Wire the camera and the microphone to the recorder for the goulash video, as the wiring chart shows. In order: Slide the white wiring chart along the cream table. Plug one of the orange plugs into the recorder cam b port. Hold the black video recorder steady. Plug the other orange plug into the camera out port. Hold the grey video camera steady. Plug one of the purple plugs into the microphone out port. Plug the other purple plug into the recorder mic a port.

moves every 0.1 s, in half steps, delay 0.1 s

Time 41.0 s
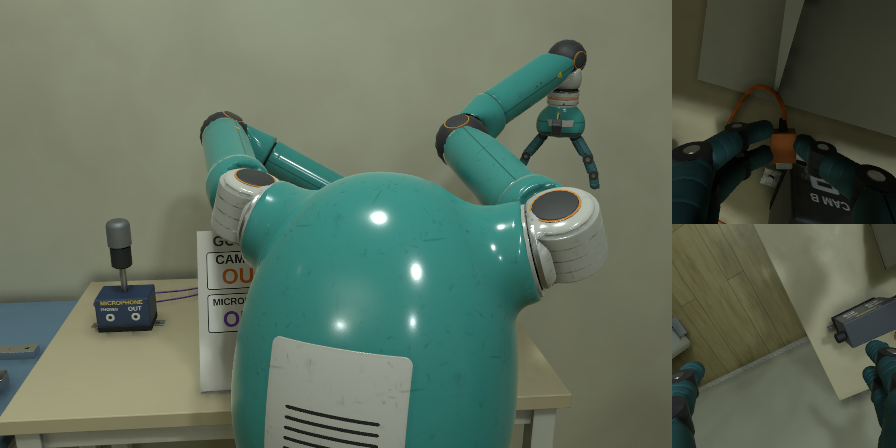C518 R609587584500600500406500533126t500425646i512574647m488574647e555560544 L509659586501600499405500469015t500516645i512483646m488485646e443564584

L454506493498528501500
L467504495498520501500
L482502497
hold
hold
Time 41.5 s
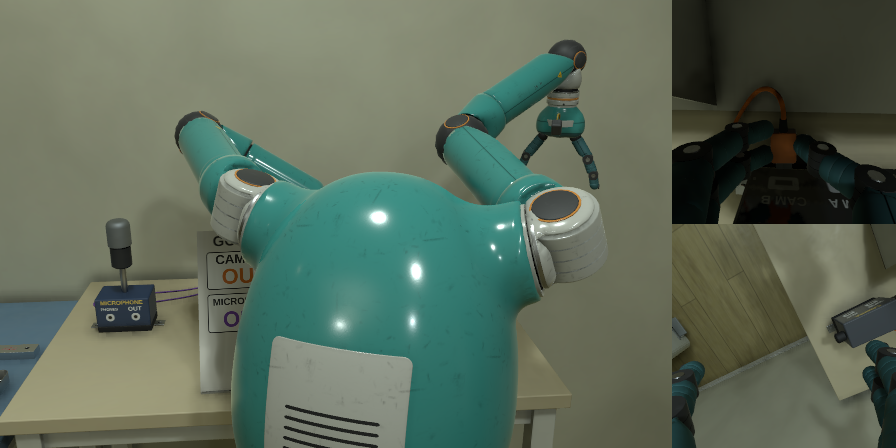C518 R609587584500600500406500533126t500425646i512574647m488574647e555561544 L498661584500600498400500492015t500516645i512484646m488485646e434564580

hold
L499500502500502500500
L498502507502506499500
L497502509502508499500
L497502509501508498500
L497500509501508498500
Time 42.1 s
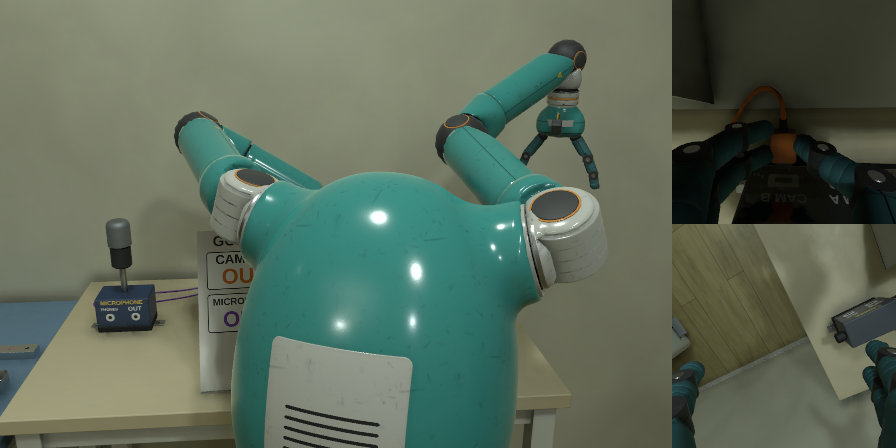C518 R609587584500600500406500533126t500425646i512574647m488574647e555560544 L498661585500600498400500495015t500516645i512484646m488484646e433564580

L498500509504506499500
L498500509502504499500
L498502509
L499500511
L501500510
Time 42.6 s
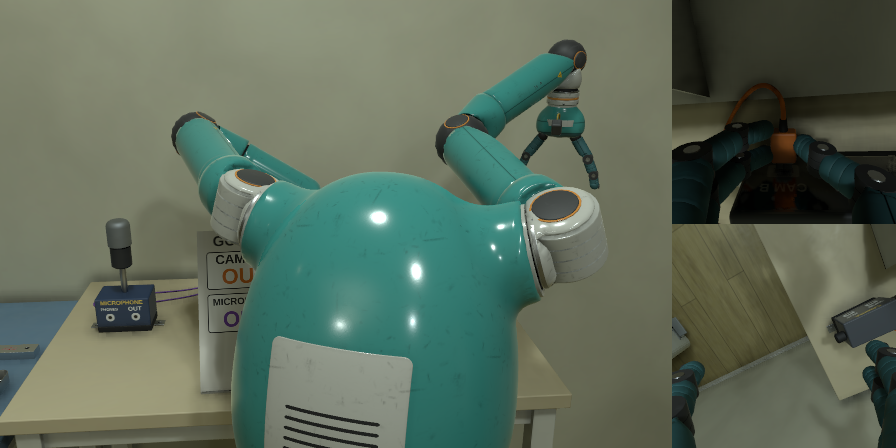C518 R609587584500600500406500533126t500425646i512574647m488574647e555560544 L497661588502600499400502500015t500516645i512484646m488484646e432564579

L500500513t500478489i500518492m500518492
L498500515t500475487i500520491m500520491
L499500519502500499500t500473486i500522490m500523490
L498502521
L499500523
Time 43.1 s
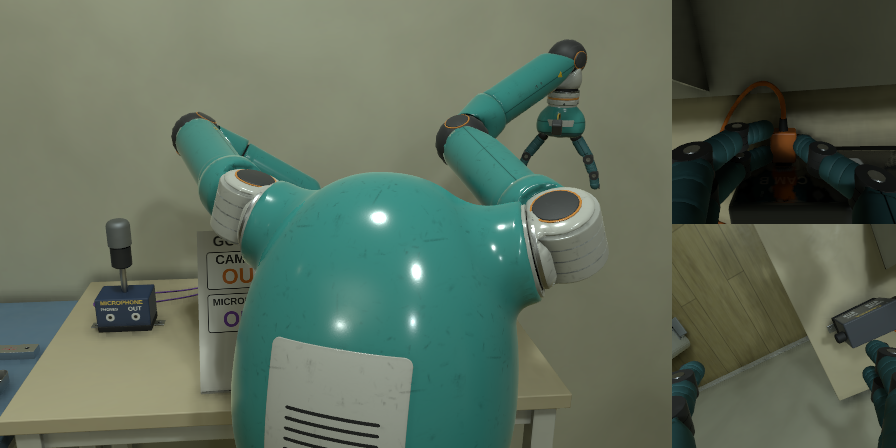C518 R610587584500600500406500533126t500425646i512574647m488574647e555561544 L497661589502600499400502500015t500516645i512484646m488485646e432564579

L499500525
L498502521
Lt500473485i500521491m500522490
hold
L498500515
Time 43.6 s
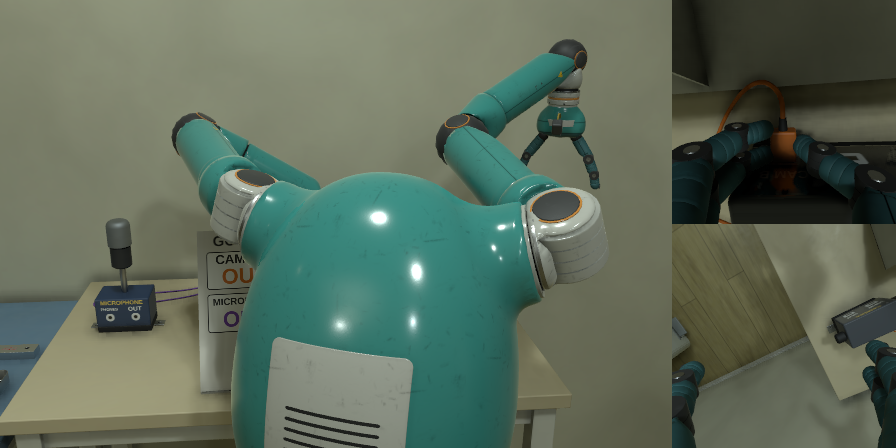C518 R610587583500600501406500533126t500425646i512574647m488574647e555560544 L497661590502600498400502501014t500516645i512483646m488485646e432565579

L498500509
L499502504
L501500502
L501500498
L501500496
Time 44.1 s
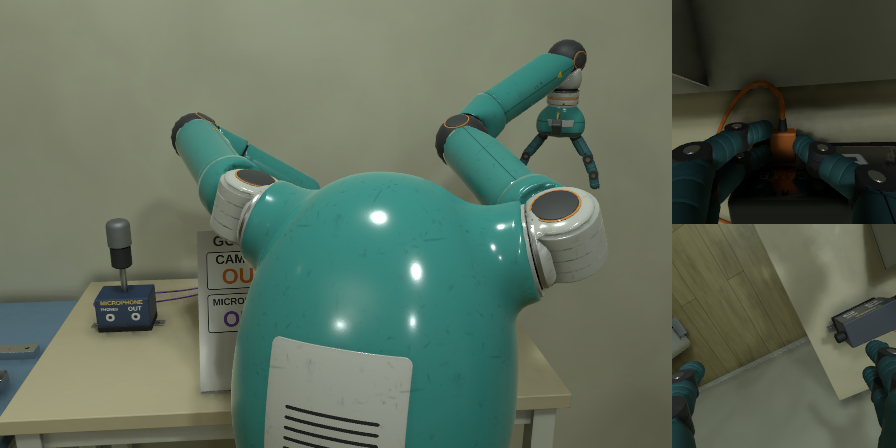C518 R609587584500600500406500533126t500425646i512574647m488574647e555560544 L497661590502600500400502500014t500515645i512483646m488485646e432564579

Lt500475487i500520492m500521491
Lt500474486
Lt500473485i500521491m500522490
hold
Lt500484493i500512496m500513495
Lt500499500i500501500m500501500
Lt500501500i500499500m500499500
Lt500502500i500498500m500498500
Lt500503500i500497500m500497500
L499502498t500507500i500493500m500492500
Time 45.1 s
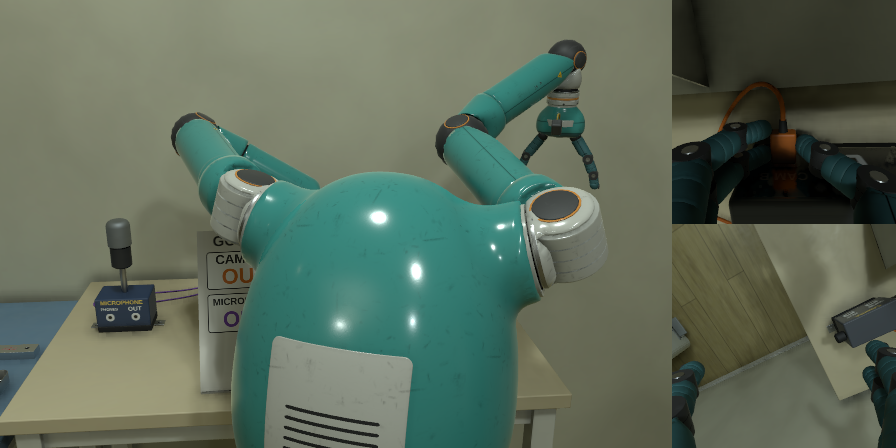C518 R609587584500600500406500533126t500425646i512574647m488574647e555561544 L497661590502600500400502500019t500518645i512482646m488482647e432564579

Lt500508500i500494500
hold
Li500498500
hold
L501494498
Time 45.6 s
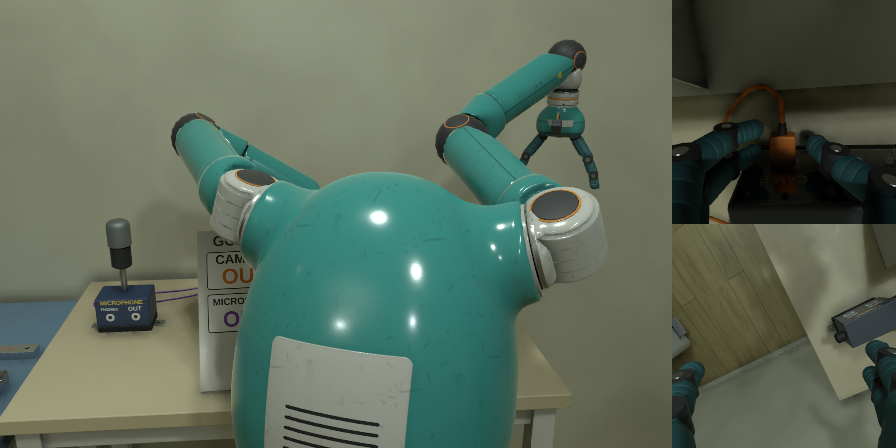C518 R609587584500600500406500533126t500425646i512574647m488574647e555560544 L497661589502600500400502500034t500526645i512475647m488475647e432565579

L501482489
L509474489500494500500e503480497
L530472495500482500500
L552478508498466501500
L573486520499454502500
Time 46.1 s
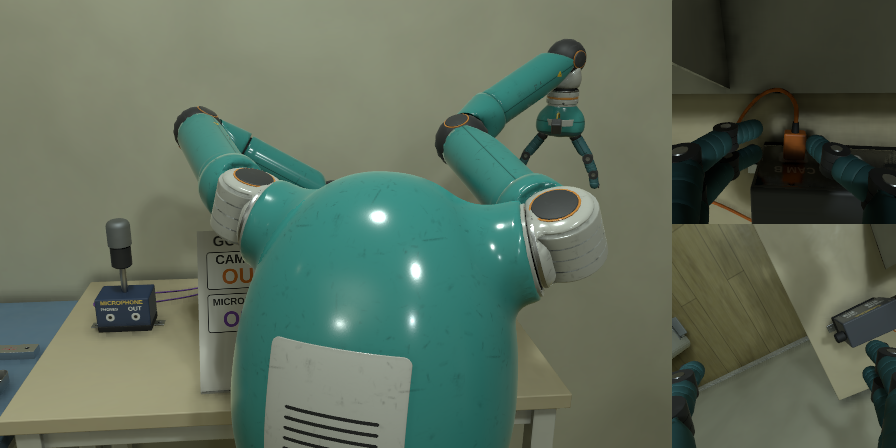C518 R609587584500600500406500533126t500425646i512574647m488574647e555560544 L501656588502600500400502491035t500527645i512475647m488475647e434561579

L577490534499446502500
L567490545501444502500
L546488555500442500500e550498513
L520482567500442500500
L493476575500444500500
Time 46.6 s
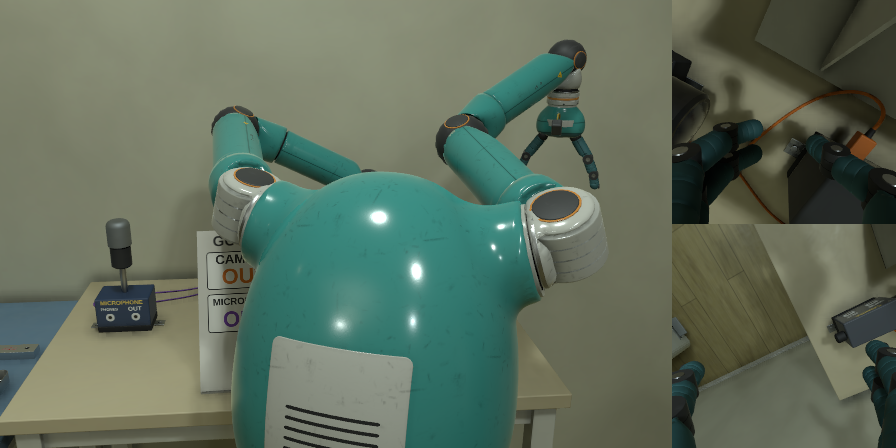C518 R610587584500600500406500533126t500425646i512574647m488574647e555560544 L518653600500600499418500443035t500527645i512475647m488475647e450562585

L468468582500446500500
L447472582500446500500
L430482575502444499500
L421496563502446499500e461496489
L410512549500450500500e459500487
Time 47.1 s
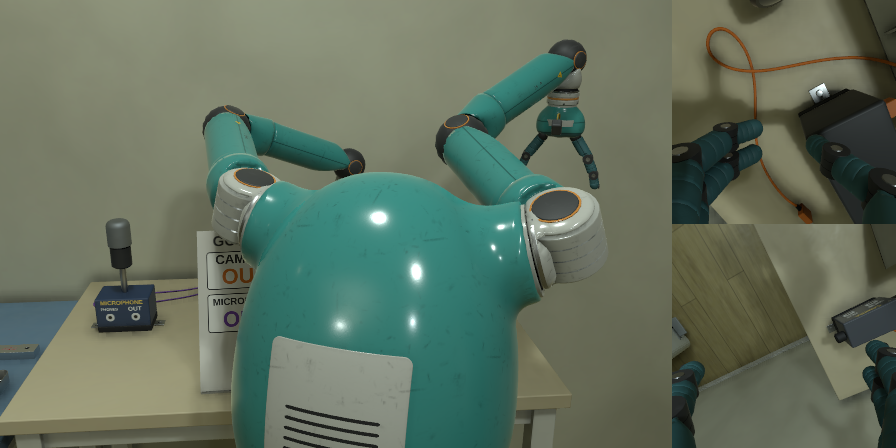C518 R610587584500600500406500533126t500425646i512574647m488574647e555561544 L505646621500600500458500409035t500527645i512475647m488475647e446562584

L404522536501454502500
L400530523501454502500
L405530516500456500500
L407530511500460500500
L417528508500464500500e461504482
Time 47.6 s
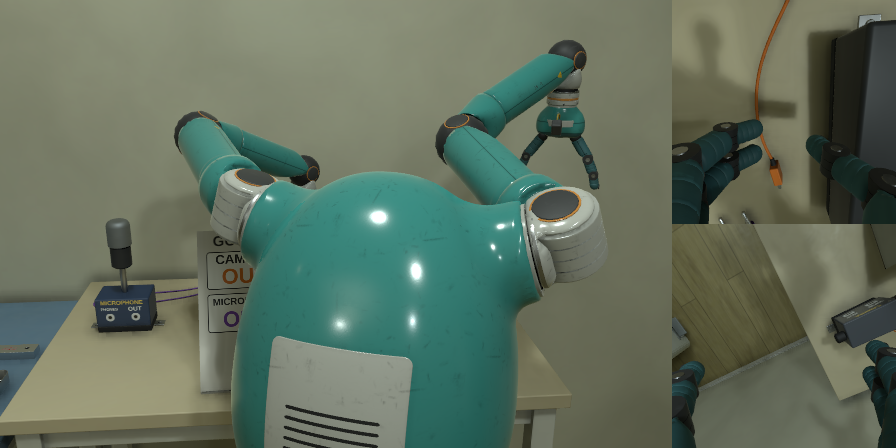C518 R609587584500600500406500533126t500425646i512574647m488574647e555560544 L480653628500600499500499400035t500527645i512475647m488475647e433564580

L429524506500470500500
L443520506502476499500
L456516505501482502500
L471510502501488502500
L487504500
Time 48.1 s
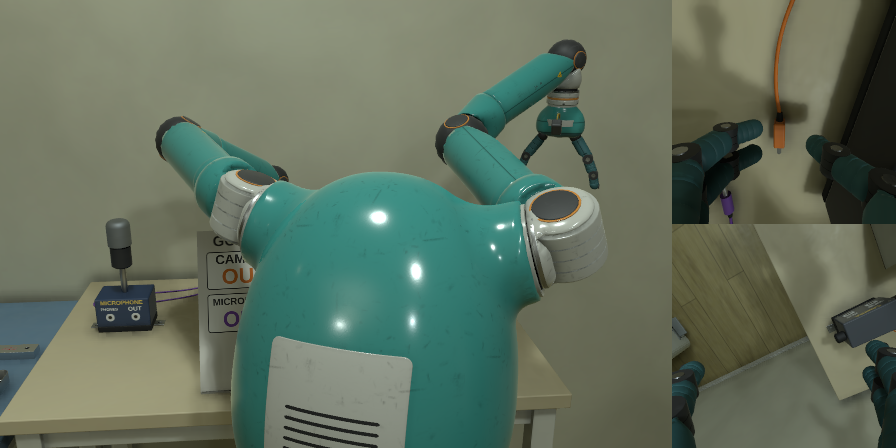C518 R609587584500600500406500533126t500425646i512574647m488574647e555560544 L464658630500600499524499403035t500527645i512475647m488475647e425566576

hold
hold
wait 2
L497512505
L495524510
L495532510
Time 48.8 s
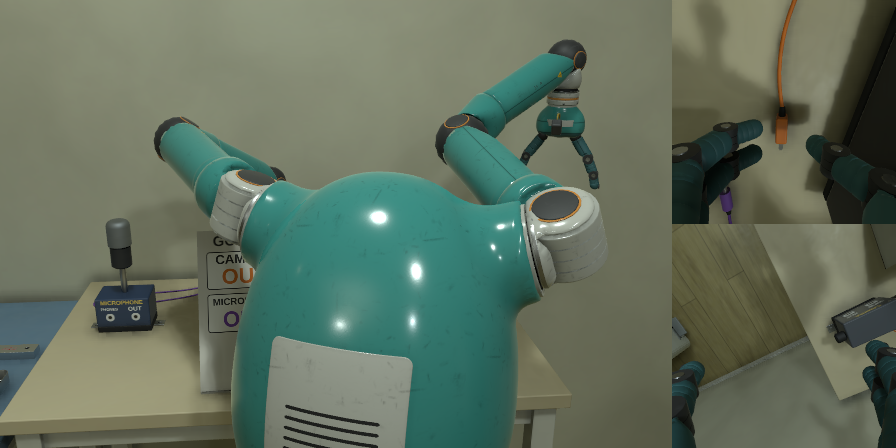C518 R609587584500600500406500533126t500425646i512574647m488574647e555560544 L462660630500600500525500403035t500527645i512475647m488475647e425566576

L496532507
L497520509
L496508514
L495500518
L495498520
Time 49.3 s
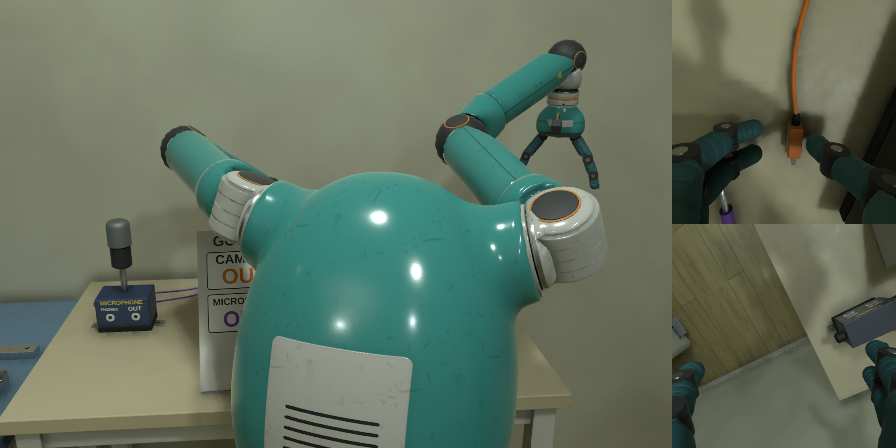C518 R609587584500600500406500533126t500425646i512574647m488574647e555560544 L461666633500600500525500403035t500527645i512475647m488475647e427570578

L495498520
L495498520
L495498518
L494498516
L496500514
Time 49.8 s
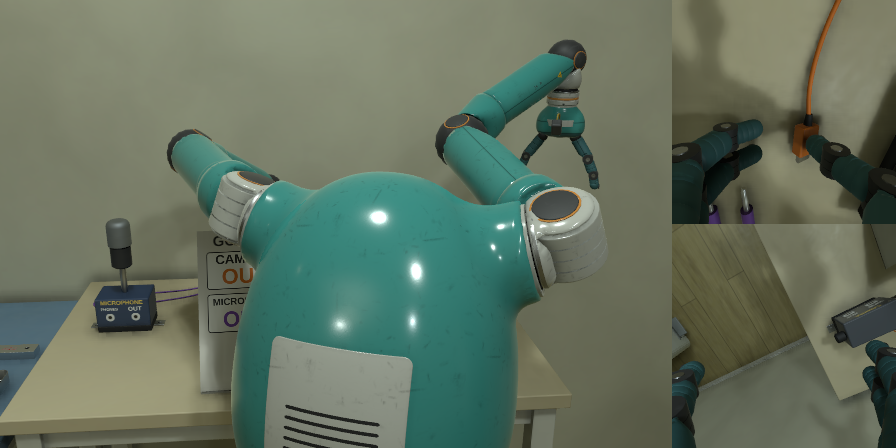C518 R609587584500600500406500533126t500425646i512574647m488574647e555560544 L460665639500600500525500403035t500527645i512475647m488475647e430573579

hold
L501496498
L505490488
L508488479e490478493
L510490472
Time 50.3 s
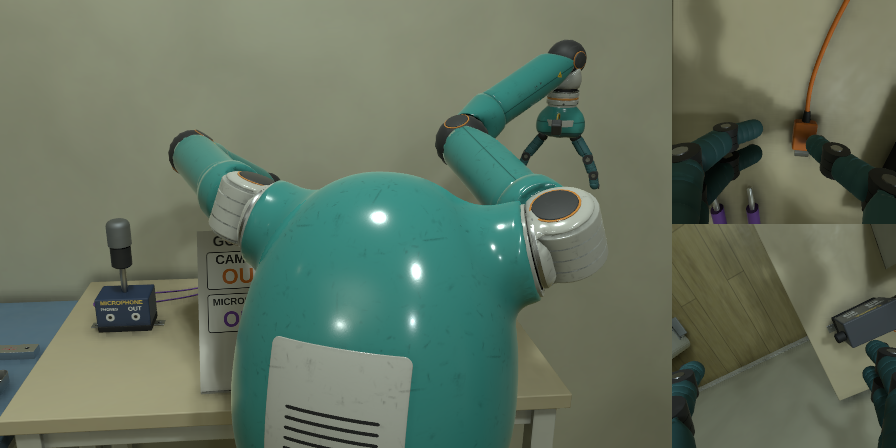C518 R609587584500600500406500533126t500425646i512574647m488574647e555560544 L460664639500600500525500403035t500527645i512475647m488475647e430572579

L509494481499498498500
hold
hold
L500502500
L500502500500502500500
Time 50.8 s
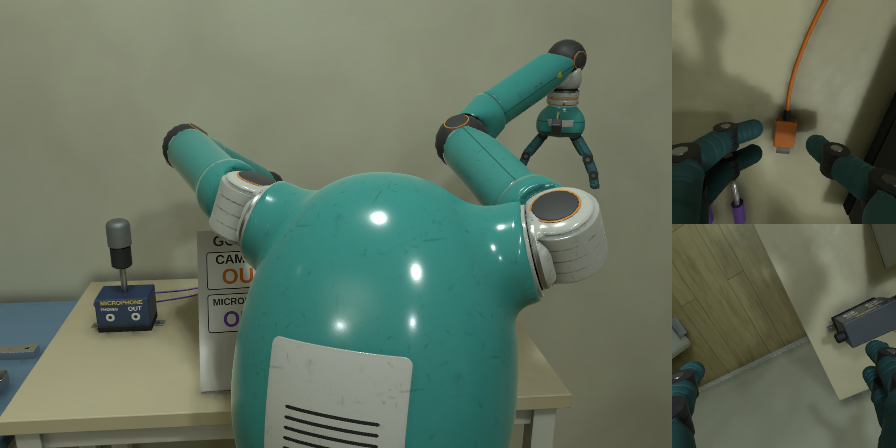C518 R609587584500600500406500533126t500425646i512574647m488574647e555561544 L461663635500600500526500403035t500527645i512475647m488475647e428569578

L500510500500504500500
L500518500500504500500
L501522498501506502500
L501522498501506502500
L499518498500504500500
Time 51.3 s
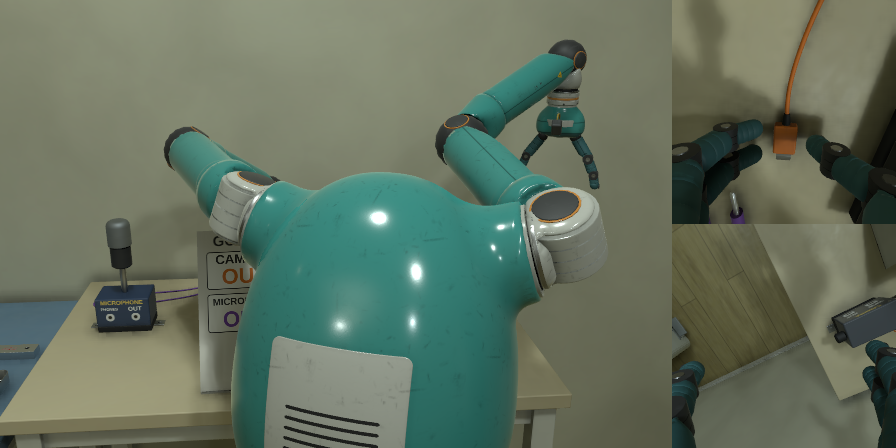C518 R609587584500600500406500533126t500425646i512574647m488574647e555561544 L462666635500600500522500403035t500527645i512475647m488475647e428571579

L500512500500504500500
L500508500
hold
hold
Lt500496500i500505500m500505500
L500500500
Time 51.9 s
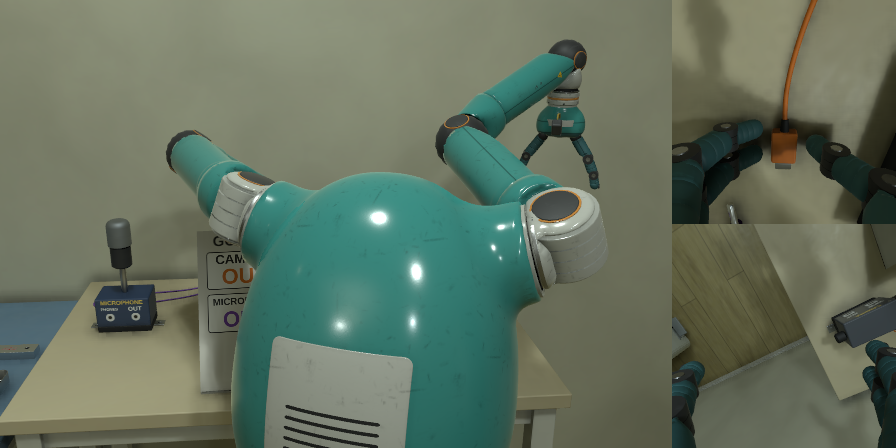C518 R610587584500600500406500533126t500425646i512574647m488574647e555561544 L462669635500600500520500402035t500527645i512475647m488475647e429573579

Lt500496500i500505500m500505500
Lt500496500i500505500m500505500
Lt500496500i500505500m500505500
Lt500496500i500505500m500505500
Lt500496500i500505500m500505500
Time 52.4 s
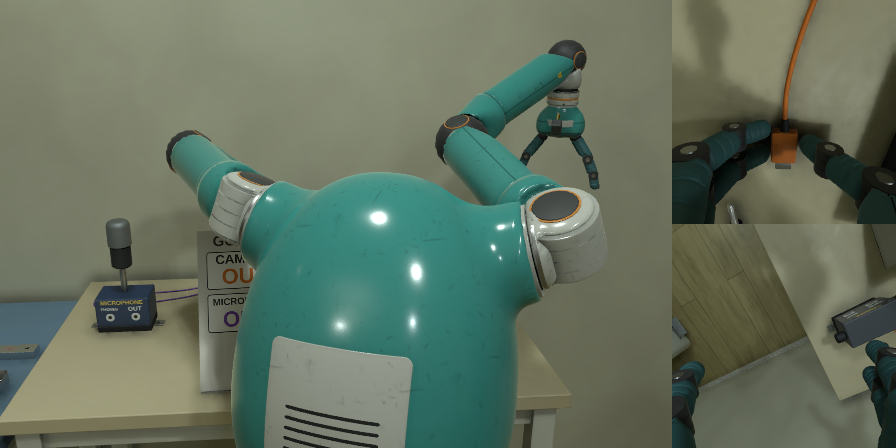C518 R609587584500600500406500533126t500425646i512574647m488574647e555561544 L462669635500600500520500402022t500521645i512482647m488481647e429573579

Lt500501500i500505500m500505500
Lt500495498i500504498m500504498
Lt500484493i500512495m500512495
Lt500473487i500518491m500518491
Lt500471485i500520490m500520490
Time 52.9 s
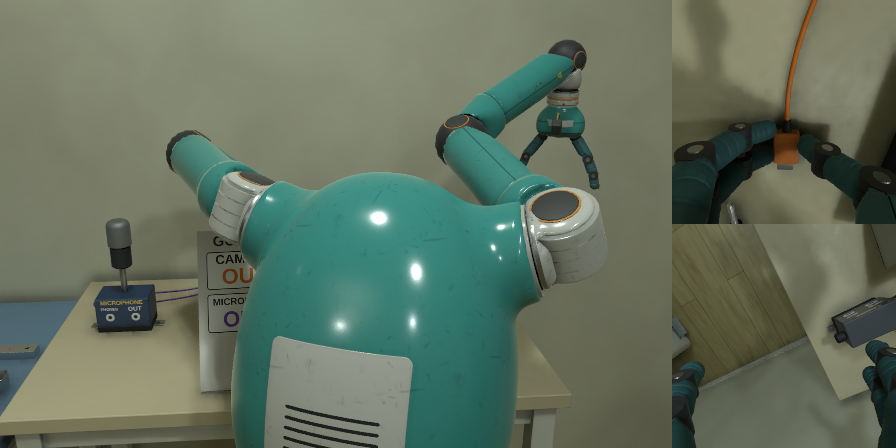C518 R609587584500600500406500533126t500425646i512574647m488574647e555561544 L461669635500600500520500402016t500518645i512486646m488486646e429573579

Lt500473486i500521490
Lt500478490i500517493m500516493
Lt500481492i500515494m500514494
hold
hold
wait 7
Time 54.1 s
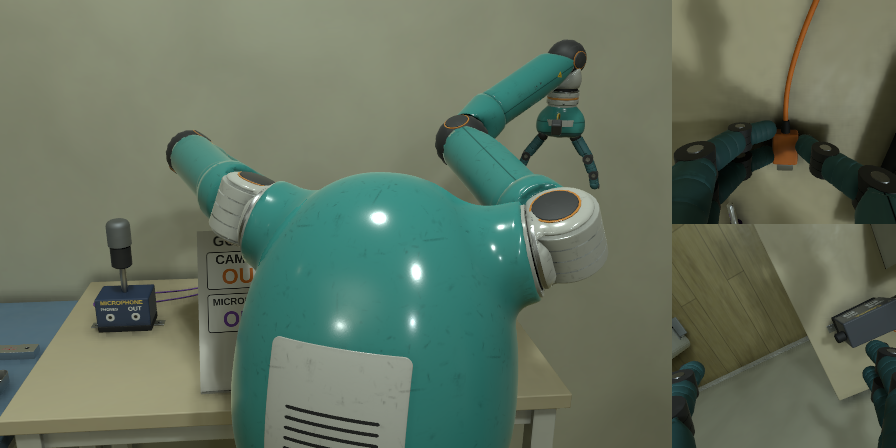C518 R609587584500600500406500533126t500425646i512574647m488574647e555561544 L462669635500600500520500402015t500518644i512486646m488486646e429573579

L500492500
L500478500
L513464496500502500500
L535456490500508500500
L561454486500514500500e518472505
L582460482500520500500e530474510
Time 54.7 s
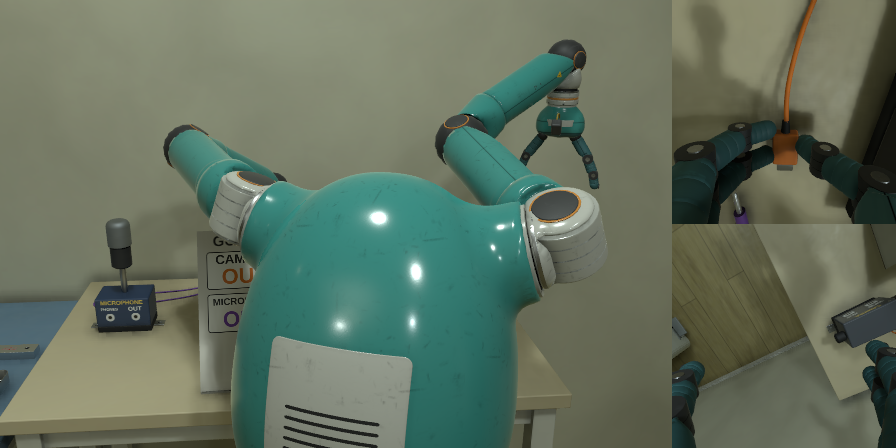C518 R609587584500600500406500533126t500425646i512574647m488574647e555561544 L465662634500600500517500401015t500518644i512486646m488486646e428569578

L596464478500522500500e540480515
L599466475498524501500e544484516
L599466475498524501500e549484517
L599466475500524500500e553486516
L596470465499526498500e548486513
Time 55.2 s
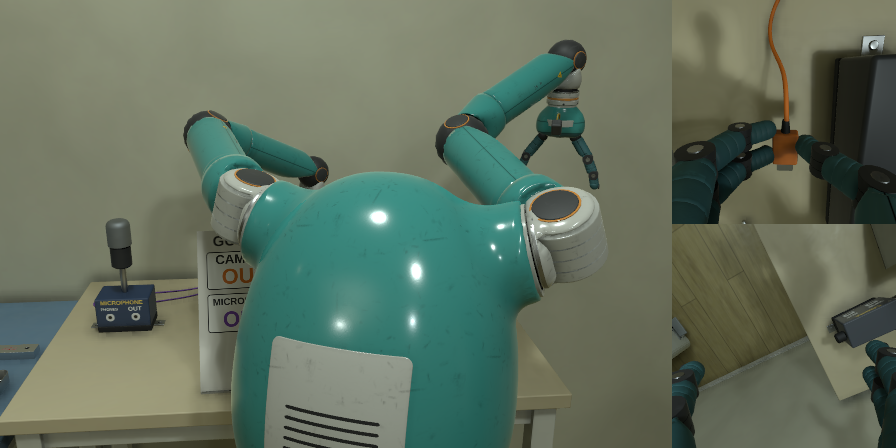C518 R609587584500600500406500533126t500425646i512574647m488574647e555561544 L490652628499600500496500400015t500518644i512486646m488486646e439563582

L590472451499528498500e540482507
L578486431498530501500e533486505
L569484421500530500500e525480501
L559492412500532500500e523484501
L559494410499534498500e528486502
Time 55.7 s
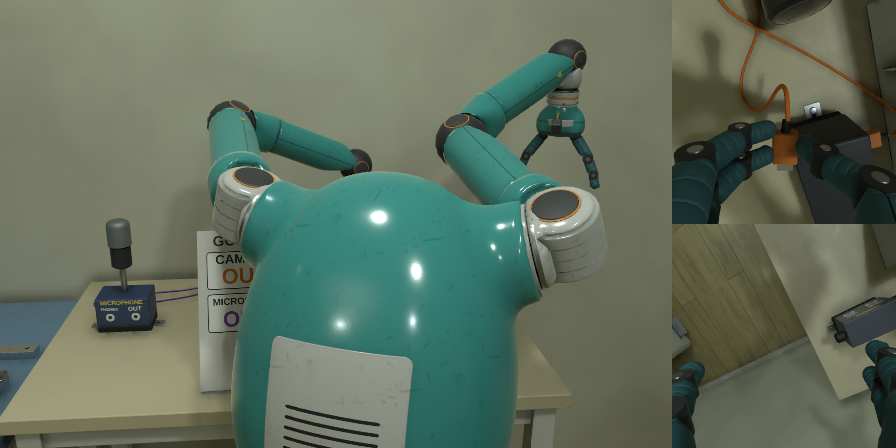C518 R609587584500600500406500533126t500425646i512574647m488574647e555560544 L512646613499600500470500405015t500518644i512486646m488486646e449559584

L567492416499538498500
L574494424498542501500
L583500436498548501500
L594504451500554500500
L601510466500556500500e594516501
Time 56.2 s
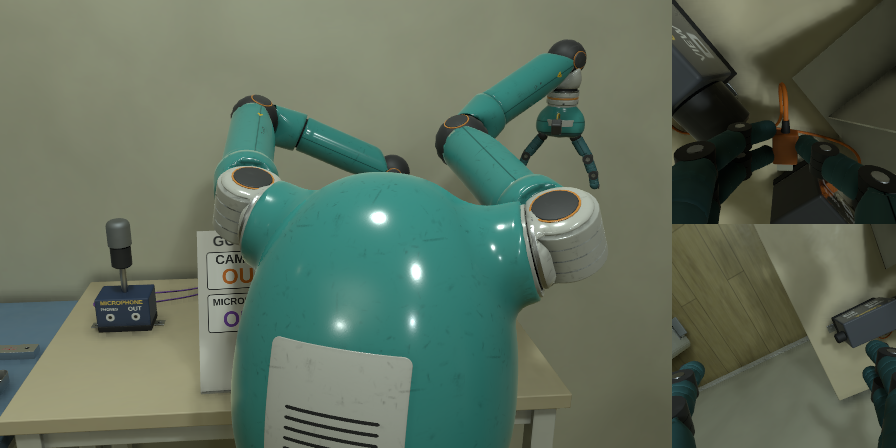C518 R609587584500600500406500533126t500425646i512574647m488574647e555561544 L531644591500600500436500423015t500517644i512486646m488486646e462557585

L603518480499558498500e597524496
L600526493499556498500
L593536504500554500500t500480491i500516493m500515494
L581538512500548500500t500477489i500518492m500517493
L569534515501540498500t500474487i500520490m500519491
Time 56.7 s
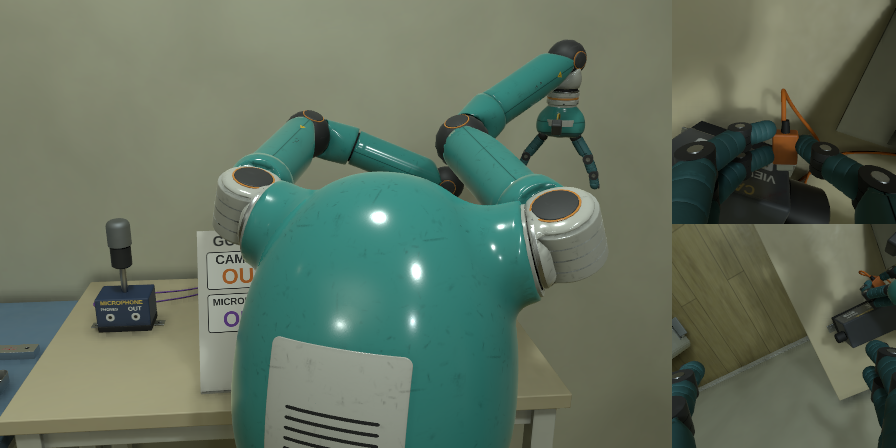C518 R610587584500600500406500533126t500425646i512574647m488574647e555561544 L558650587499600499406499466015t500517644i512486646m488486646e488566584

L552528514501532498500t500473486i500522490m500520491
L540520509502524499500
L526512505502514499500t500476488i500520491m500519492
Lt500482493i500515494m500514495
L501502502t500482492
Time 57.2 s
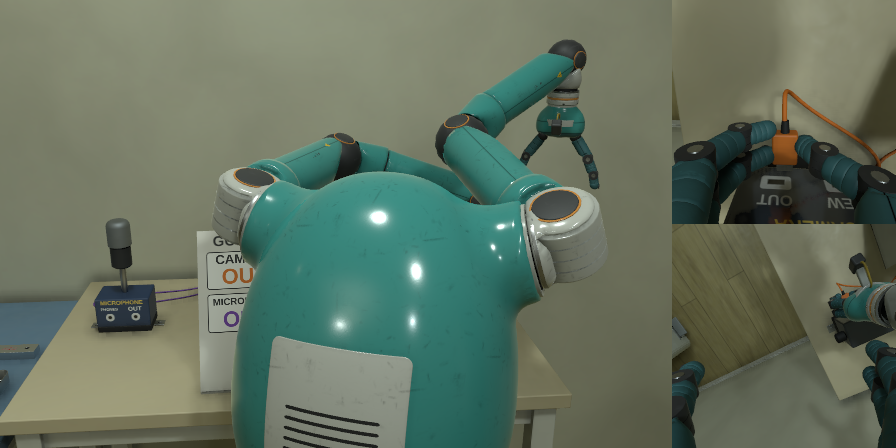C518 R610587584500600500406500533126t500425646i512574647m488574647e555560544 L572657589500600500400500492014t500517644i512486646m488486646e501575580

hold
hold
L500500500500502500500
L501500504499504498500
L501500510501504498500
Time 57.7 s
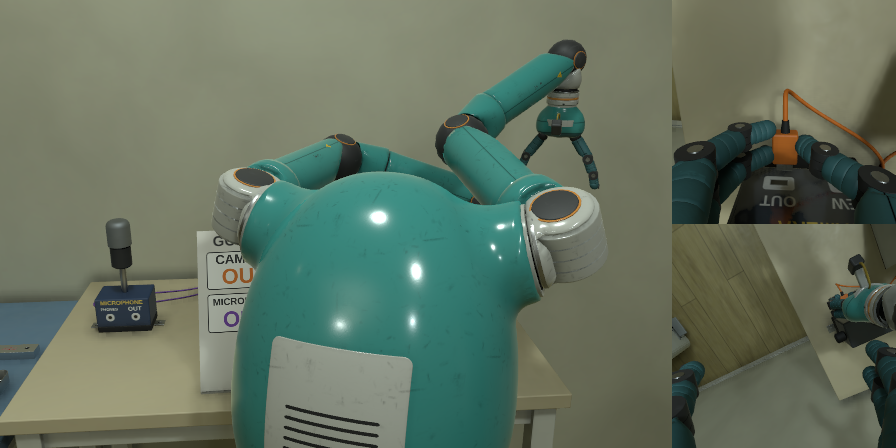C518 R609587584500600500406500533126t500425646i512574647m488574647e555560544 L572657590500600500400500493015t500517644i512486646m488485646e501576580

L500502513501504496500
L501502512499504496500
L501500512499504498500
L501500510
L501500510
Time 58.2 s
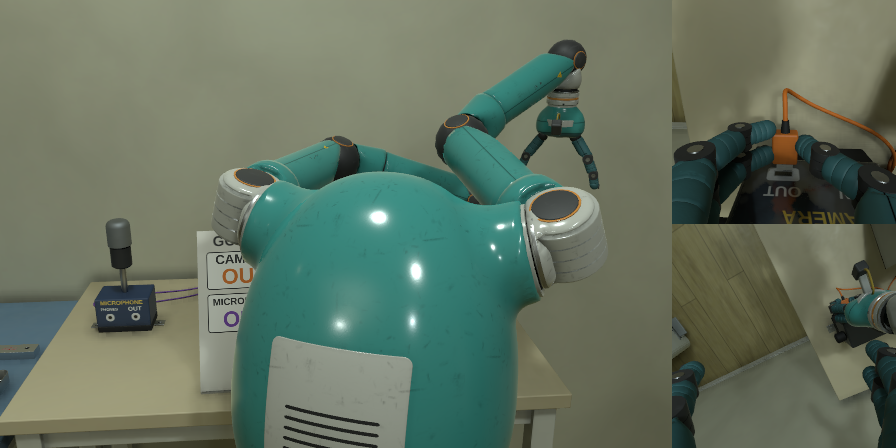C518 R609587584500600500406500533126t500425646i512574647m488574647e555561544 L572657593503600500400503497015t500517644i512486646m488485646e500577581

L499500511t500480491i500517493m500515494
L498500513
L498500515t500477489i500519491m500518492
L499502517t500475487i500521490m500520491e502496499
L497502520t500474487i500522490m500521491e502496499
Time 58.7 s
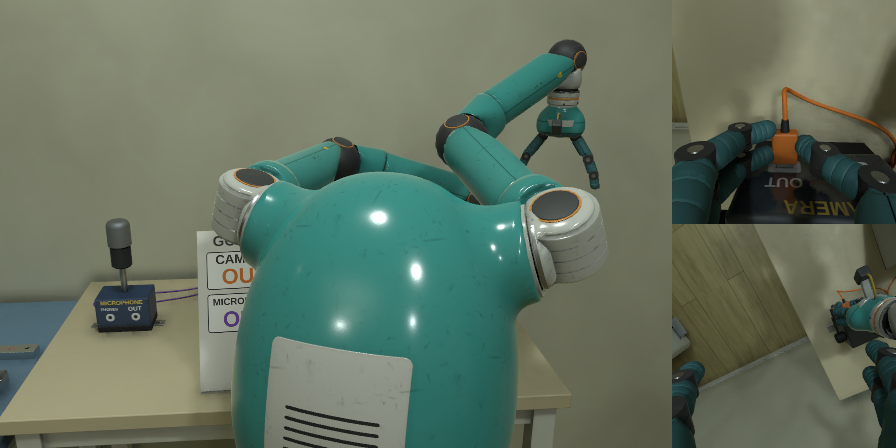C518 R610587584500600500406500533126t500425646i512574647m488574647e555561544 L572657594503600499400503497014t500517644i512486646m488486646e500577581

L497500524m500520491
L496500528
L497502524
hold
hold
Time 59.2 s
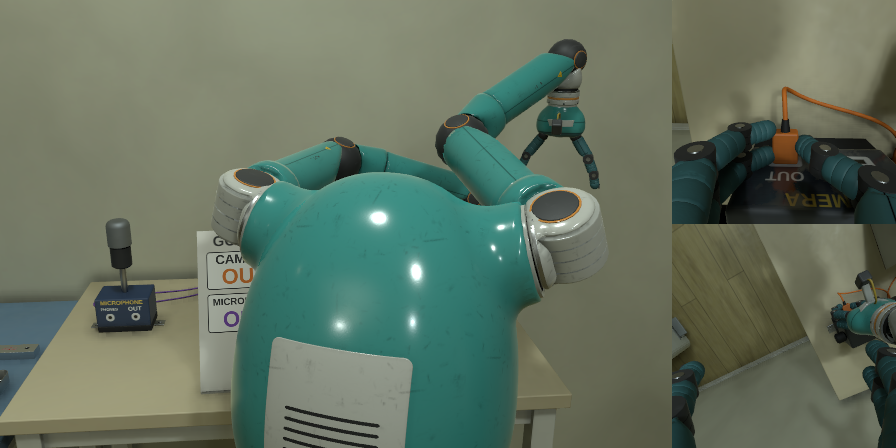C518 R609587583500600500406500533126t500425646i512574647m488574647e555561544 L572657596503600499400503498014t500517644i512486646m488486646e501577580

L496502516
L497502511
L498502507
L499502502
L499502498
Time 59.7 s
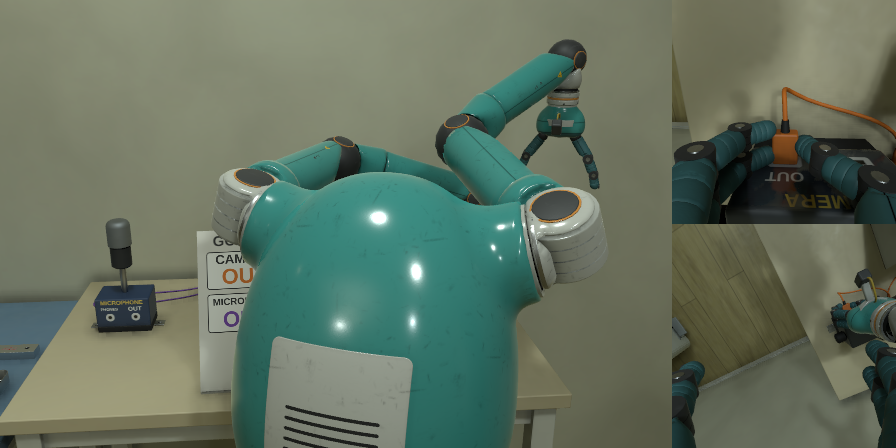C518 R609587584500600500406500533126t500425646i512574647m488574647e555561544 L572657595503600500400503497014t500517644i512486646m488486646e500577581

L499502496
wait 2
Lt500485493i500512495m500512495
Lt500499500i500501500m500501500
Lt500501500i500499500m500499500
Lt500502500i500498500m500498500
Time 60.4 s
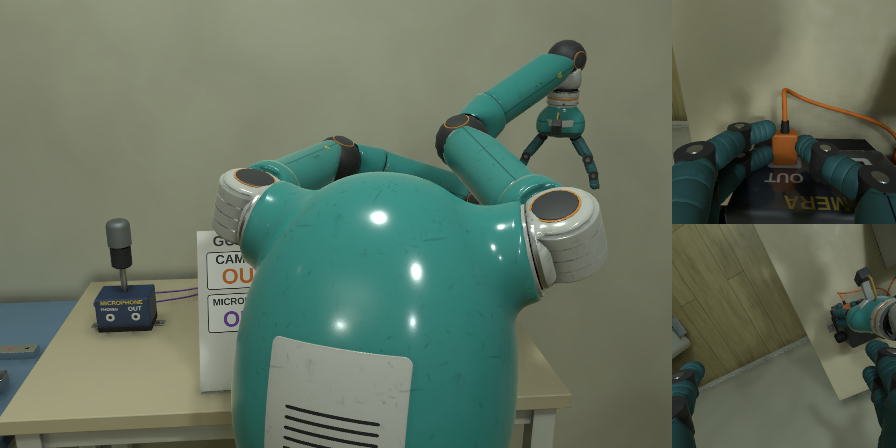C518 R609587584500600500406500533126t500425646i512574647m488574647e555561544 L572657595503600500400503497016t500518644i512485646m488485646e500576581

Lt500503500i500497500m500497500
Lt500503500i500497500m500497500
R500500500
Li500496500m500497500
Lt500501500m500497500
